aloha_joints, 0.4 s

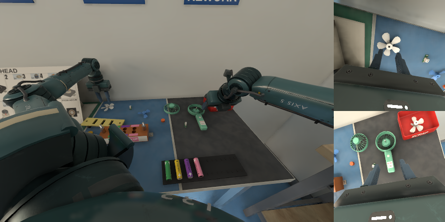R joints 100 -3 -97 74 -98 57 -143, 523 181 141, 39 41 -83, 73 -69 0, 56. L joints 123 99 -116 63 82 -94 12, 259 728 63, -2 1 -100, 73 -68 -2, 36. Torso joints 323. Base. Head 42 39. Camera 92 58 442, 57 52 -63, 67 -74 0
[2.142, 1.728, -2.021, 1.100, 1.427, -1.643, 0.211, 0.32, 1.750, -0.057, -1.689, 1.299, -1.707, 0.989, -2.500, 0.51, 0.323, 0.000, 0.000, 0.000, 0.740, 0.682]

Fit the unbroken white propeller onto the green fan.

[2.134, 1.732, -2.031, 1.102, 1.435, -1.626, 0.212, 0.32, 1.750, -0.058, -1.689, 1.298, -1.707, 0.989, -2.500, 0.51, 0.323, 0.000, 0.000, 0.000, 0.739, 0.682]
